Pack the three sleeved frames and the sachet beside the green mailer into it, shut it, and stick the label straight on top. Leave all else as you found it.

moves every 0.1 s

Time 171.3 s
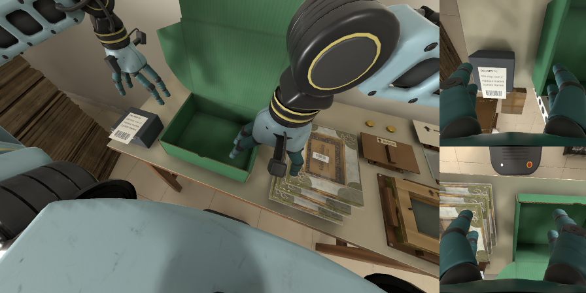C560 R524572285500600500405500532112t519434631i519566631m481566631r481434631e598528268 L443575341500600500595500468112t519566631i519434631m481434631r481566631e387535290

R501500499 L501499499
R501497499 L501496499
R501490499e500491500 L501490499e500490501
R500481498e500481500 L500481498e500481500
R500472498e500474500 L500472498e500473500
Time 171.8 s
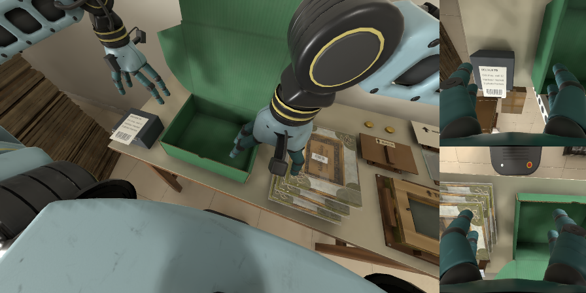C560 R524571285500600500405500532112t519434631i519566631m481566631r481434631e598528268 L443575341500600500595500468112t519566631i519434631m481434631r481566631e387535290

R500468498e499472500 L500468498e501471501
R501469499e500473500 L501468499e501472501
R501472499e500474500 L501471499e501473501
R501478499e501476500 L501477499e500475501
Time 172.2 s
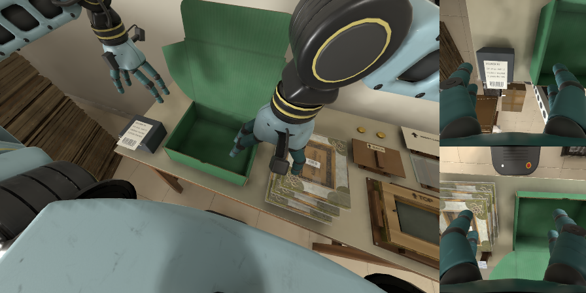C560 R524570285500600500405500532112t519434631i519566631m481566631r481434631e598526268 L443573341500600500595500468112t519566631i519434631m481434631r481566631e388533290

R501486499e501482501 L501485499e500480500
hold
L500498498
hold
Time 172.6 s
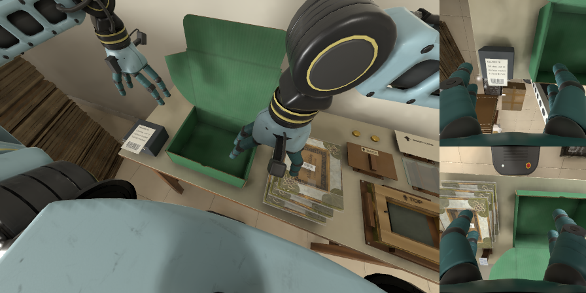C560 R524572285500600500405500532112t519434631i519566631m481566631r481434631e598528268 L443575341500600500595500468112t519566631i519434631m481434631r481566631e387535290

hold
R500499498
hold
L501499499
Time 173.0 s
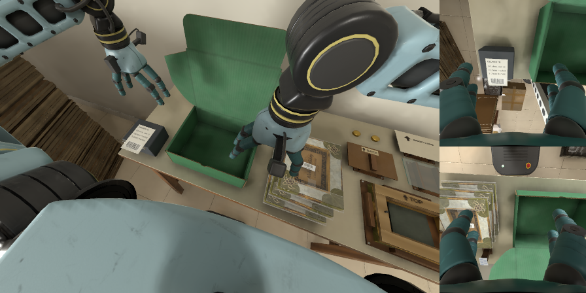C560 R524572285500600500405500532112t519434631i519566631m481566631r481434631e598528268 L443575340500600500595500468112t519566631i519434631m481434631r481566631e387535290

Le501507504
R501499499 Le500511504
Le500515505
hold
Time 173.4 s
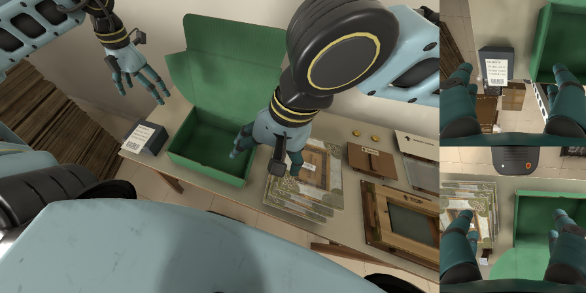C560 R524572285500600500405500532112t519434631i519566631m481566631r481434631e598528268 L443575341500600500595500468112t519566631i519434631m481434631r481566631e387538291

Le501511505
hold
Le501512505
hold
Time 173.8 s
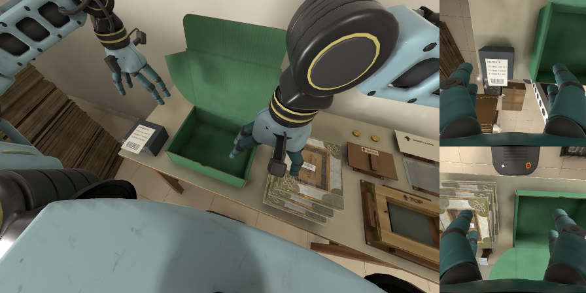C560 R524572285500600500405500532112t519434631i519566631m481566631r481434631e598528268 L443575341500600500595500468112t519566631i519434631m481434631r481566631e388541292

Le502509505
hold
hold
hold
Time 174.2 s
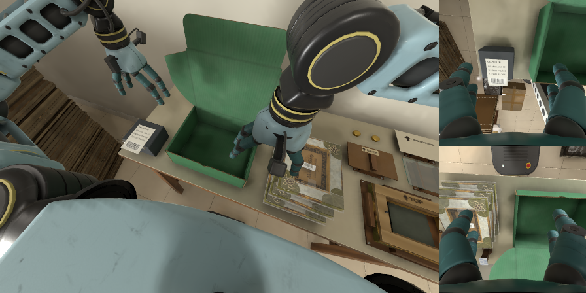C560 R524572285500600500405500532112t519434631i519566631m481566631r481434631e598528268 L443575341500600500595500468112t519566631i519434631m481434631r481566631e388544293

hold
R505503501501497501500t500503500i500497500m500497500r500503500 L514502488500497499500t500497500i500504500m500504500r500496500
R509507504501494502500t500505500i500495500m500495500r500505500 L528506476500494498500t500495500i500505500m500505500r500495500
R515512508501491503500 L541509465500491497500t500495500i500505500m500505500r500495500
R518515510500490504500t500504500i500496500m500496500r500504500 L548511460500490497500t500495500i500505500m500505500r500495500
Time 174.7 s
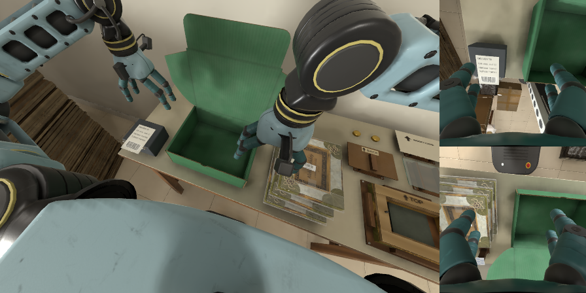C560 R527574286498600500404498527107t519439631i519562631m481562631r481438631e601531267 L450577335502600500596498473107t519561631i519438631m481438631r481562631e389544294

R519516511500489504500 L551512458500489497500t500499500i500501500m500501500r500499500
R518516511501489504500t500508502i500488503m500488503r500512503 L551513457499489496500t500492502i500513503m500513503r500487503
R518516511501489503500t500502500i500498500m500498500r500502500 L551513457499489496500t500498500i500502500m500502500r500498500
R518516511501489503500t500508501i500487502m500487502r500513502 L551513457499489495500t500493501i500511502m500511502r500489502
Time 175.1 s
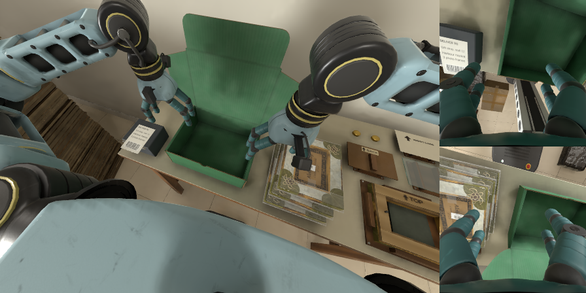C560 R532579290493600500401493514094t519445632i519554633m481554633r481446633e606537263 L467581321505600501599495486093t519555632i519446633m481446633r481554633e393544300

R518516512501489503500t500497499i500504499m500504499r500496499 L551512457499489496500t500486501i500521501m500521501r500479501
R518516512501489503500t500506501i500491501m500491501r500509501 L551512457499489495500t500499500i500502500m500502500r500498500
R518516511501489503500t500496499i500506498m500506498r500494498 L551512457499489496500t500507499i500490498m500490498r500510498
R517515511501489503500 L551513457499489495500t500510498i500485497m500485497r500515497e546493531
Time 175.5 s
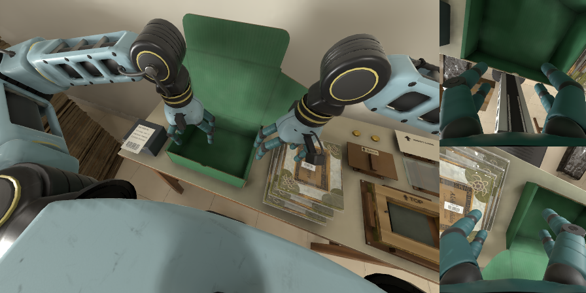C560 R538585295490599499401490500088t519447632i519551633m481551633r481449633e611542259 L484586306509600501600491499084t519552632i519452633m481452633r481548633e404543310

R516514510501490503500 L547512460499490496500e548495529
R513512508501492503500 L540510465499491496500e544496523
R509507505501495502500 L526506476e531497514
Le515499506
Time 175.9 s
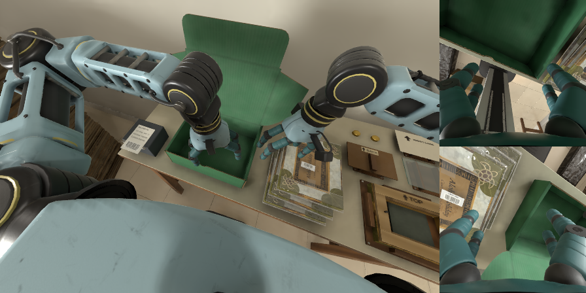C560 R543590298486599499402486490098t519443631i519557631m481557631r481443631e613546256 L498590294513599502599487510098t519557631i519443631m481443631r481557631e419541319

L503501496
hold
hold
hold
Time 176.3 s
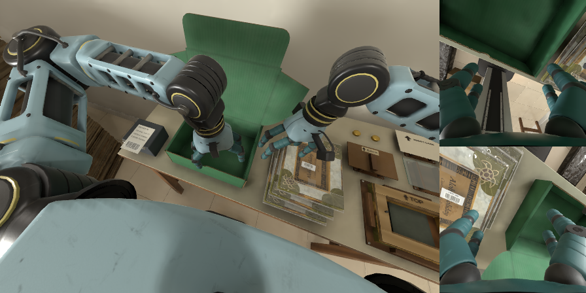C560 R544589298486599499402486489098t519443631i519557631m481557631r481443631e613546256 L499590293514599501598486511099t519557631i519443631m481443631r481557631e421541319

hold
hold
R499499498
hold
hold
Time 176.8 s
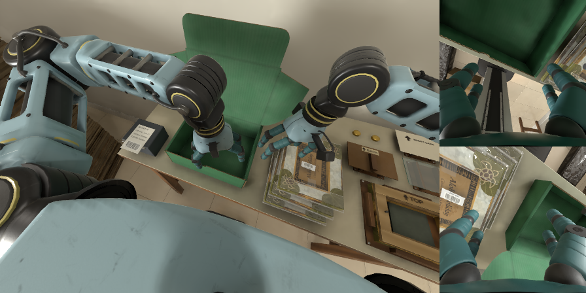C560 R543589298486599499402486489098t519443631i519557631m481557631r481443631e613546256 L499590294514599501598486511099t519557631i519443631m481443631r481557631e421541319

hold
B499499500
B494492497
B486480491
B478468486
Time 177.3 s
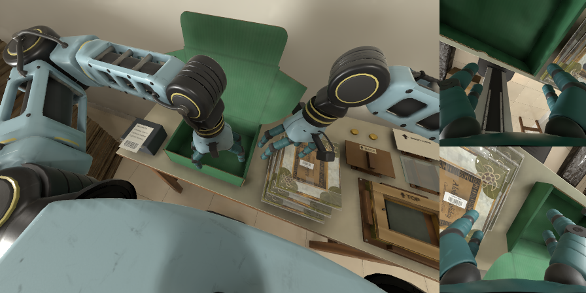C560 R544589297486599498401486490098t519443631i519557631m481557631r481443631e615546253 L500590293514599501598486511099t519557631i519443631m481443631r481557631e422541317

B473462484
B475464485
B482474489
hold
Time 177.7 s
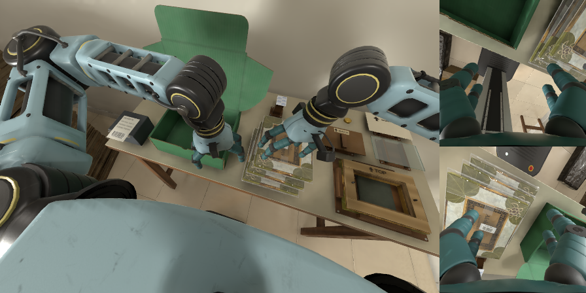C560 R543589299485599500402485489098t519443631i519557631m481557631r481443631e611546258 L499589294513599502599487511099t519557631i519443631m481443631r481558631e419541321

hold
hold
hold
hold
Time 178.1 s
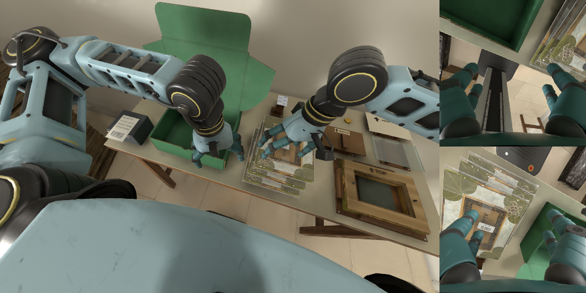C560 R544589298486599498402486489098t519443631i519557631m481557631r481443631e614546255 L499590294514599501598486511099t519557631i519443631m481443631r481558631e422541318

hold
hold
hold
hold
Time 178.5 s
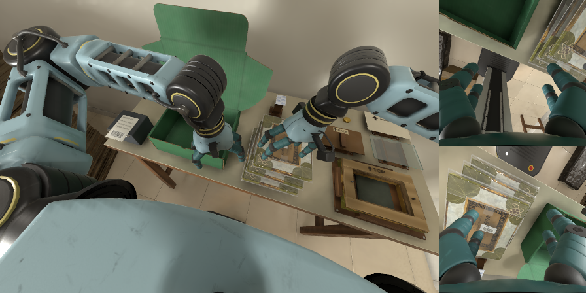C560 R543589298486599499402486489098t519443631i519557631m481557631r481443631e613546256 L499590294513599501599486511099t519557631i519443631m481443631r481558631e420541319

hold
hold
Lt500499500r500498500
Lt500482500r500488501
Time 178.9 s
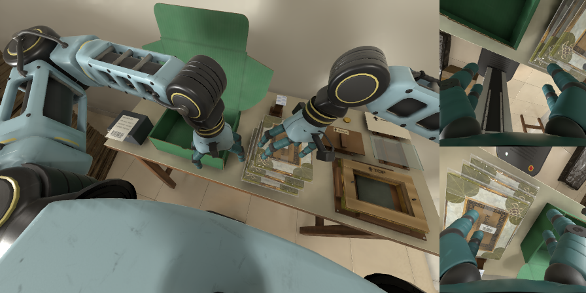C560 R543589298486599499402486489098t519443631i519557631m481557631r481443631e613546256 L499590294514599501598486511098t519557631i519443631m481443631r481557631e421541319

Lt500471501r500484502
Lt500474501r500484502
Lt500473496r500484500
Lt500473492r500484499
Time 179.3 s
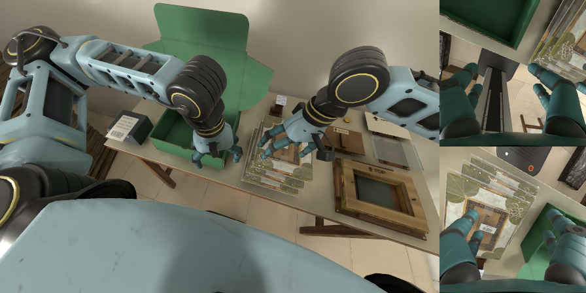C560 R543589298486599499402486489098t519443631i519557631m481557631r481443631e613546256 L499590294514599501598486511067t519526632i519443631m481443631r481540633e421541319

Lt500475491r500484499
Lt500480493r500484498
Lt500483493r500485497
Lt500484493r500485496
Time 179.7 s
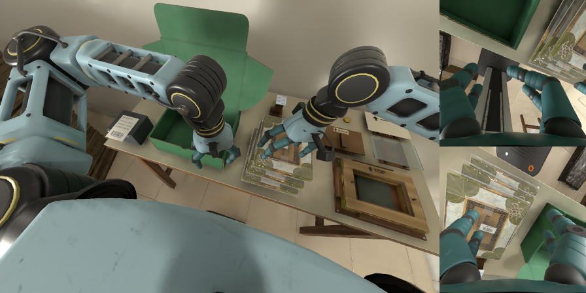C560 R543589298486599499402486489098t519443631i519557631m481557631r481443631e613546256 L499590294514599501598486511038t519497622i519443631m481443631r481521631e421541319

Lt500487493r500485495
Lr500486494
Lr500486494
Lr500487493
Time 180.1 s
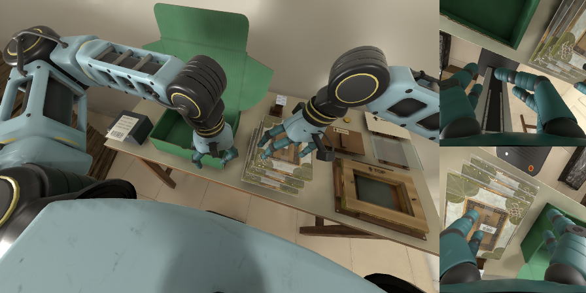C560 R543589298486599499402486489098t519443631i519557631m481557631r481443631e613546256 L499590294514599501598486511026t519484615i519443631m481443631r481505625e421541319

Lr500487492
Lr500488491
Lr500488491
L499499498r500491492
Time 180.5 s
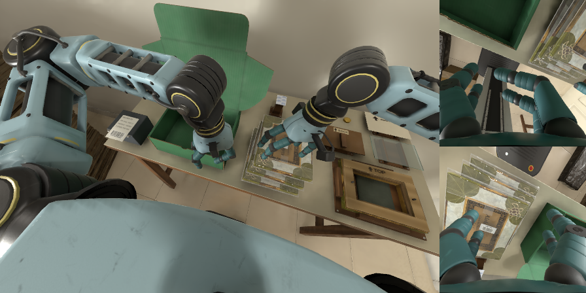C560 R543589298486599499402486489098t519443631i519557631m481557631r481443631e613546256 L499590294514599501598486511026t519484615i519443631m481443631r481490616e421541319

Lr500494493
Lr500496494
L500500499r500498495
Lr500498495
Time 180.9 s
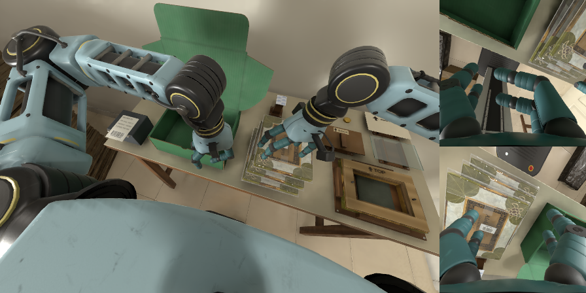C560 R543589298486599499402486489098t519443631i519557631m481557631r481443631e613546256 L499589293514599501598486511026t519484615i519443631m481443631r481484608e420541319

Lr500498495
Ri500490501m500490501 Lr500499496
Ri500484502m500484502
Ri500484502m500484502
Ri500484501m500484501
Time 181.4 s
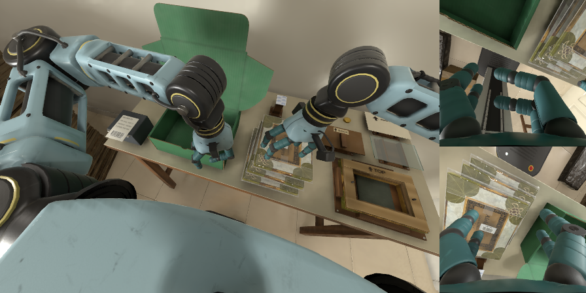C560 R543589298486599499402486489088t519443631i519547633m481547633r481443631e613546256 L499590293514599501598486511026t519484615i519443631m481443631r481483603e421541319

Ri500484500m500484500
Ri500484499m500484499
Ri500484498m500484498
Ri500484497m500484497
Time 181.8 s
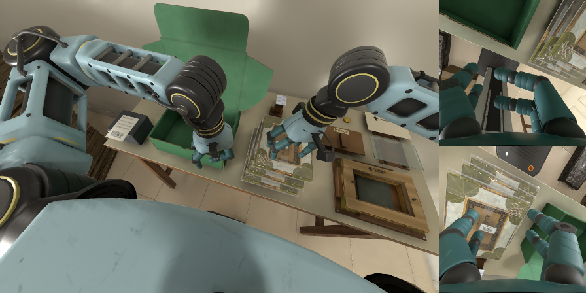C560 R543589298486599499402486489070t519443631i519529633m481529633r481443631e613546256 L499590293514599501598486511026t519484615i519443631m481443631r481483603e421541319

Ri500485496m500485496
Ri500485495m500485495
Ri500485495m500485495
Ri500486494m500486494
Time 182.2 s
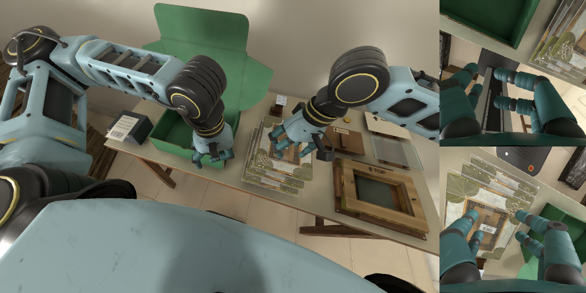C560 R543589298486599499402486489050t519443631i519509628m481509628r481443631e613546256 L499590293514599501598486511026t519484615i519443631m481443631r481483603e421541319

Ri500486493m500486493
Ri500487492m500487492
R503501504500496500500i500487492m500487492 L507501499500496500500
R508504513500488500500i500489492m500489492 L519503500500489500500
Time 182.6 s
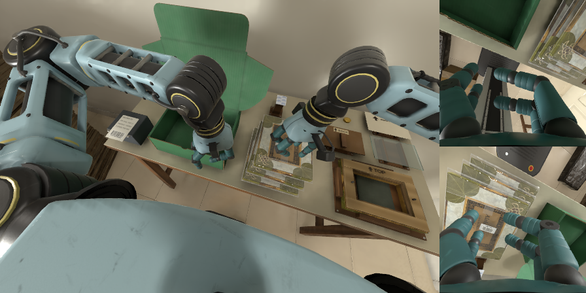C560 R543589298486599499402486489037t519443631i519495621m481495621r481443631e613546256 L499590293514599501598486511026t519484615i519443631m481443631r481483603e421541319

R513506521500481500500i500492493m500492493 L531506502500482500500
R516508526500478500500i500495494m500495494 L537507503500478500500
R517508527500477500500i500497495m500497495 L539508503500476500500
R516508526501477500500i500498495m500498495 L539507502501476499500
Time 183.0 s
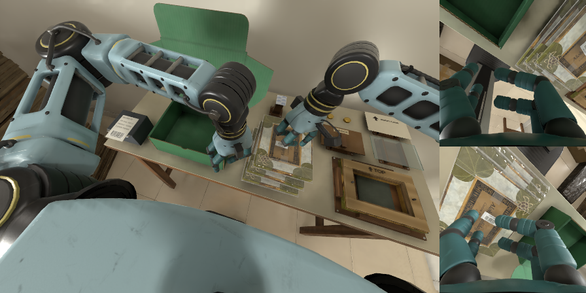C560 R548592306486599495407485466027t519443631i519486612m481486612r481443631e611548258 L511592294512599504593487534026t519484615i519443631m481443631r481483603e434540322

R516507526501476499500i500498495m500498495 L539507501501476499500
R516507526501476499500i500498495m500498495 L539507501501476499500
R516507527501476499500i500499495m500499495 L540507502500476499500
R516508527501477500500i500499495m500499495 L540508503500476499500
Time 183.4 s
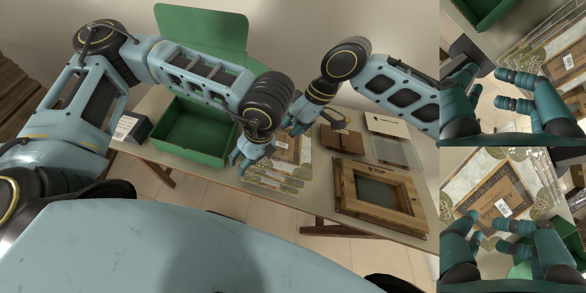C560 R554595316488599491421485441025t519443631i519483606m481483606r481443631e608549262 L525595295510599508580487559026t519484615i519443631m481443631r481483603e450540323

R516508527501477500500i500499496m500499496 L539507503500476499500
R516508526501476500500e487499514 L539507502501476499500
R515507527501476499500 L539507502501476499500
R515507527501476499500 L539507502501476499500
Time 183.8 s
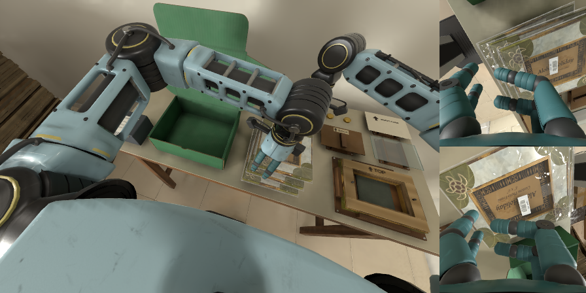C560 R560598325491599488441485421024t519443631i519483603m481483603r481443631e604549266 L539597296508599511560487579026t519484615i519443631m481443631r481483603e464540320

R515507527501477499500 L539507502500476499500
R515507526501477500500 L538507502500477499500
R512505521501481500500 L530506502500481499500
R507503512 L517503501
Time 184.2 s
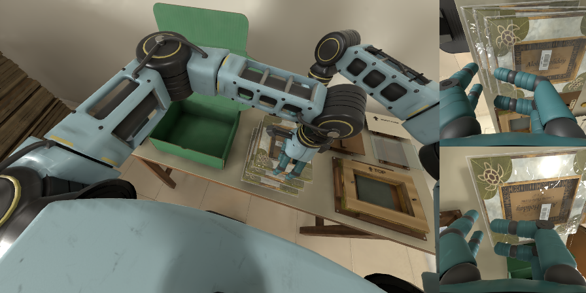C560 R566600334494599486464485408024t519443631i519483603m481483603r481443631e598550271 L552600297504599512536487592026t519484615i519443631m481443631r481483603e477542315

L506501500
L500499499501499499500
R498499499501500499500
hold
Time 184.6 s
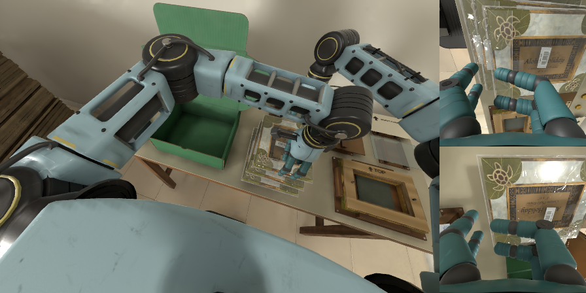C560 R566600335495599486468486406024t519443631i519483603m481483603r481443631e598550272 L553600297504599513532486594026t519484615i519443631m481443631r481483603e479542314

hold
R499511501498500500500 L500511502502500499500
R499521502497499501500 L500522505503500499500
R498527501496499501500 L500528505504500499500
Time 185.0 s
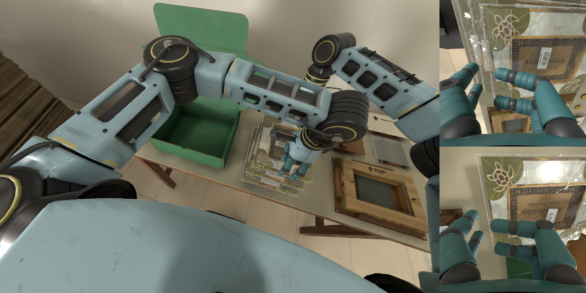C560 R566604336495599485468484407024t519443631i519483603m481483603r481443631e596551273 L554603298505599515532484593026t519484615i519443631m481443631r481483603e479543314

R498524499497500501500 L500525505503500499500
R497516494496500501500 L501517506504500498500
R496508489495500502500 L502509509506500498500
R494502485494500502500 L503502513507500497500
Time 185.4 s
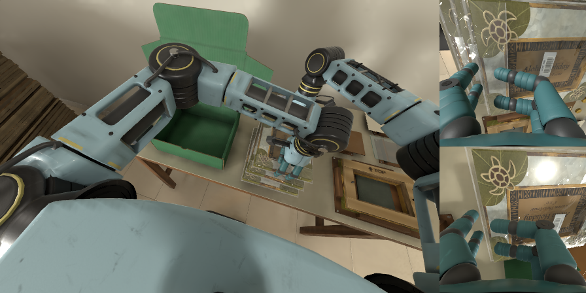C560 R566610334493598480469479407024t519443631i519483603m481483603r481443631e595555273 L554611301506598520532479593026t519484615i519443631m481443631r481483603e479545314

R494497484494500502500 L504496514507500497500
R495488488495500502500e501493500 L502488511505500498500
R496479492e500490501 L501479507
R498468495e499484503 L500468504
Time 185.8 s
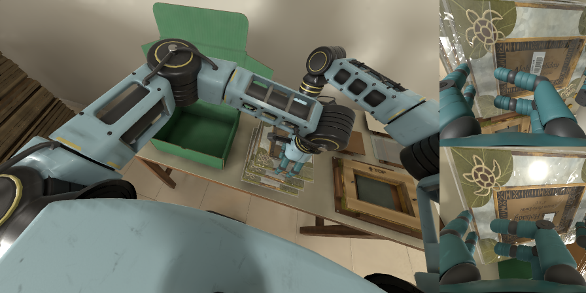C560 R565608331491596475469474409031t519435629i519483603m481483603r481435629e596553273 L556609304508596525531474591035t519484615i519433628m481434628r481483603e479543314

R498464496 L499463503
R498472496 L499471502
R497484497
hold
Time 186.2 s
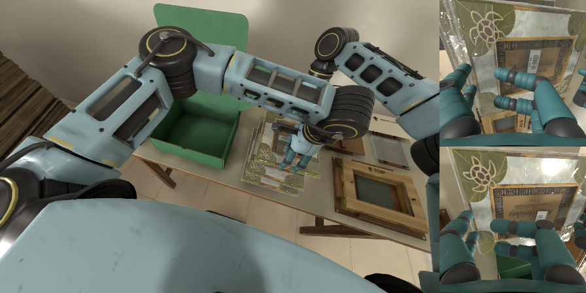C560 R565598331491596475469473409030t519436629i519483603m481483603r481436629e596549273 L556599304509596526531473591034t519484615i519434628m481434628r481483603e478539314

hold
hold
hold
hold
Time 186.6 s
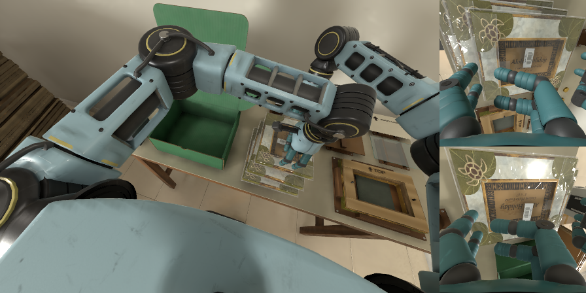C560 R564598330491596474469472409024t519442631i519483603m481483603r481442631e596549273 L556598305509596526531473591026t519484615i519442631m481442631r481483603e478539313

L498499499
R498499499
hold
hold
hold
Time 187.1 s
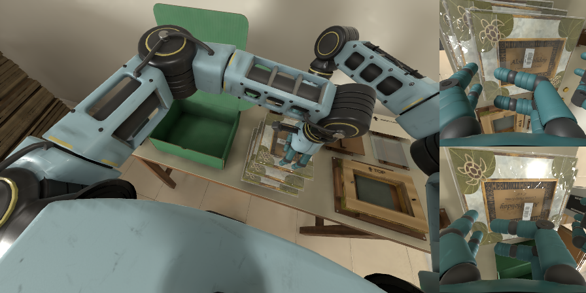C560 R564598330491596474469472409024t519442631i519483603m481483603r481442631e596549273 L556598305509596526531473591026t519484615i519442631m481442631r481483603e478539314

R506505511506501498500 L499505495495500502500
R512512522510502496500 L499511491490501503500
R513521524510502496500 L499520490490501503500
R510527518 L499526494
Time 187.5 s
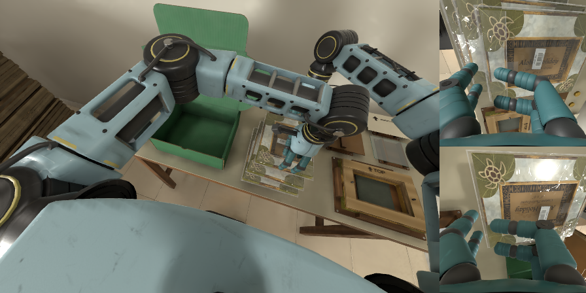C560 R568603337493598482467481407024t519442631i519483603m481483603r481442631e595550273 L556602302506598517533482593026t519484615i519442631m481442631r481483603e479542314

R505528509 L499528497499501500500
R501524502499500500500 L499524500502501499500
R497516494497500501500 L500516504504501499500
R495508489495500502500 L502508509505500498500
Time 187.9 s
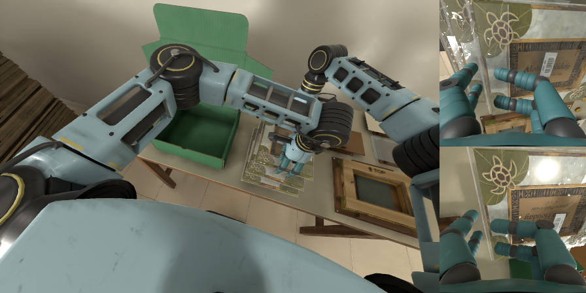C560 R568610337493598481467480408024t519442631i519483603m481483603r481442631e593554274 L556610303506598519533480592026t519484615i519442631m481442631r481483603e480546313

R494502485494500502500 L504502513506500498500
R494498484494500502500 L504498514507500497500
R495497488495500501500 L503497511
hold
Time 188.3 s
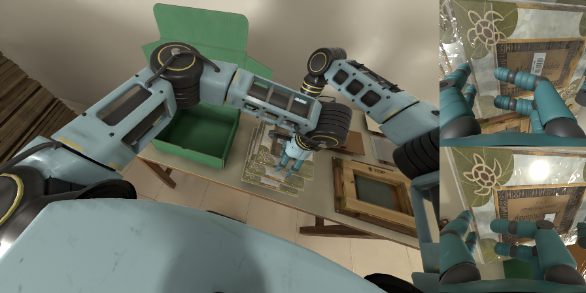C560 R567610334491596475467474409031t519435629i519483603m481483603r481435629e594555274 L557610307509597525533474591035t519484615i519433628m481434628r481483603e480545313

R497499495
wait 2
R498495496 L499495502
R498489497 L499489502
R498481497 L499481502
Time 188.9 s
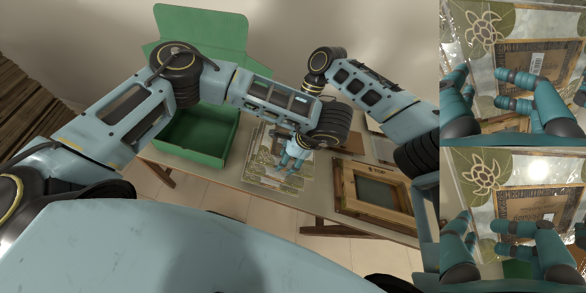C560 R567610333491596475467473409032t519435629i519483603m481483603r481434629e594554274 L557610307509596525533474591036t519484615i519432628m481432628r481483603e480544313

R497475497 L499475502
R497472496e499487502 L499471502
R497472497e499487500 L499471503
R497479497e499488500 L500479503
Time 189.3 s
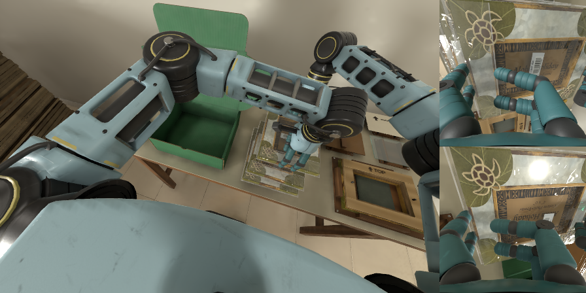C560 R567600333491596475467473409032t519435629i519483603m481483603r481434629e595550274 L557600307509596525533473591036t519484615i519432628m481432628r481483603e479540313

Re498493501
L500496502
R498499497
hold
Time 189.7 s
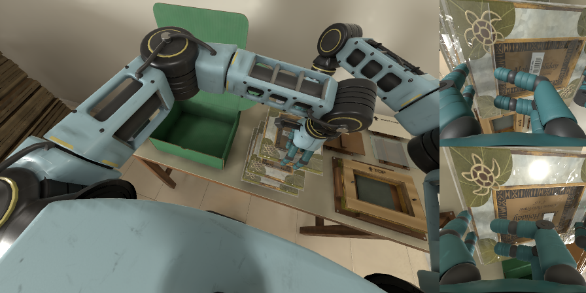C560 R567598333491596475468473409032t519434629i519483603m481483603r481434629e594548274 L558598307509596525533474591036t519484615i519432627m481432628r481483603e479539313

R496499496499501501500 L496498502
R486499491499506501500 L482498498501506500500
R475499485500512500500 L466499495501512500500
R464499478500518500500 L450499492501518499500
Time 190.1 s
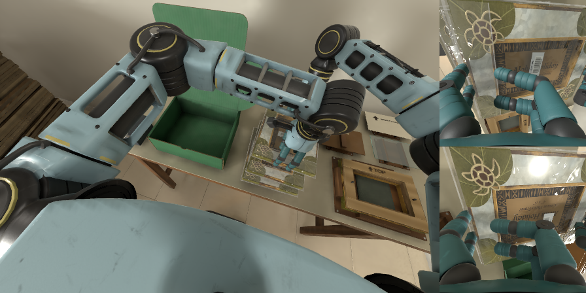C560 R562598331489596476460473412032t519434629i519483603m481483603r481434629e595549273 L551598305511596524541473587036t519484615i519432627m481432628r481483603e474539315

R458499475499521500500 L442499491501520499500e444493519
R456499474499522501500 L439498491501521500500
R456499475499522501500 L441499492500522500500
R456500477499522501500 L442499496500522501500
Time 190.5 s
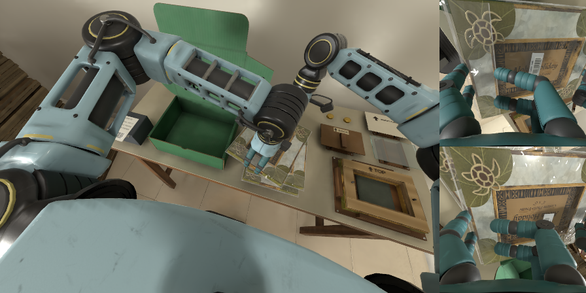C560 R549598324483597480439474425032t519434629i519483603m481483603r481434629e599551271 L531598302518596521561472574036t519484615i519432627m481432627r481483603e455537322

R456500480499523501500 L444499499500522500500
R457500484499523502500 L446499504500522500500
R458499487499522502500 L448499507500522500500
R458499490499522502500 L450499512501522501500
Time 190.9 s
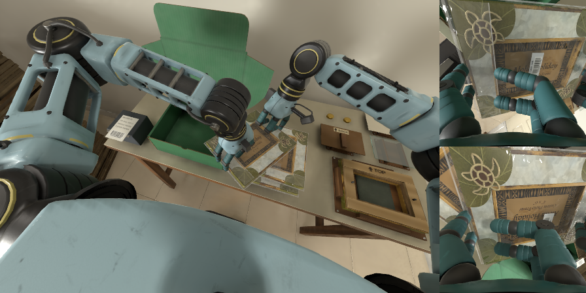C560 R535598320478596485421474444032t519434629i519483603m481483603r481434629e599552271 L512598303523596515578473556036t519484615i519432627m481432627r481483603e432539321

R459499493499522501500e489498508 L452499515501522500500
R459499496499523501500 L454499519501522500500
R460499499499523501500 L456499522500523500500
R460499502500523502500 L457499526500523500500
